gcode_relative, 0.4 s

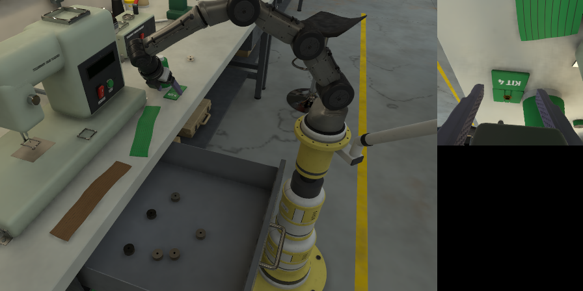R 392 -331 211, -43 -43 -80, 71 -71 0, 65. Camera 658 571 771, -34 -67 -65, -90 43 2

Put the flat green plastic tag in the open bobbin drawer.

G91 G1 X-2.2 Y-1.7 Z-3.4
